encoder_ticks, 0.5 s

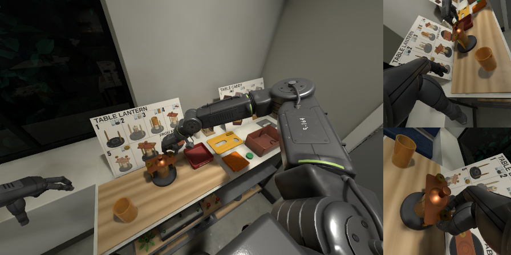R joints 109 52 -124 113 94 -32 -1, 487 -137 139, 0 -2 -100, 52 85 -2, 10, tips 14 24 104, 12 57 106, 5 37 53, -8 34 48, -18 34 43. L joints 119 76 -120 121 107 -50 -20, 439 235 206, 0 0 -100, -53 85 0, 81, tips 13 11 103, 20 -89 104, 5 -90 105, -9 -34 55, -18 -33 50. Torso joints 771. Base. Camera 129 -40 592, 67 -37 -64, -49 -87 0
3290,2636,637,3338,3113,1680,2034,10,14,24,104,12,57,106,5,37,53,-8,34,48,-18,34,43,3404,2911,681,3427,3262,1485,1824,81,13,11,103,20,-89,104,5,-90,105,-9,-34,55,-18,-33,50,771,0,0,2048

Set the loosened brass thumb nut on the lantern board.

3109,2528,862,3042,3531,1249,1095,0,14,39,99,15,40,100,5,38,53,-9,35,47,-18,34,43,3404,2909,681,3425,3263,1485,1824,81,13,10,103,20,-89,104,5,-90,105,-9,-34,55,-18,-33,50,771,0,0,2048
